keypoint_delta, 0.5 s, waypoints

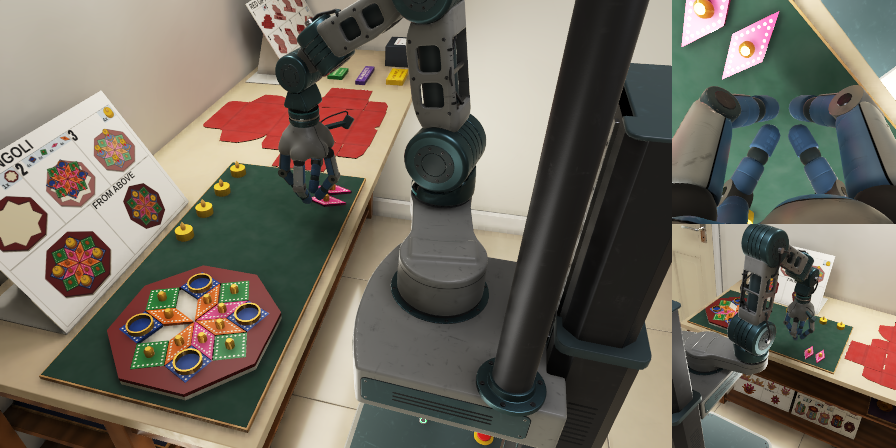R -76 587 924, 0 100 -1, -29 -1 -96, 20, tips 0 -19 158, 20 0 157, 0 19 158, -19 0 157. Base. Camera 665, -2 59 81, 100 4 0

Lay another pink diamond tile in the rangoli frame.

R530510556501499502501500502i500500500m500499500r500500500 B500500500
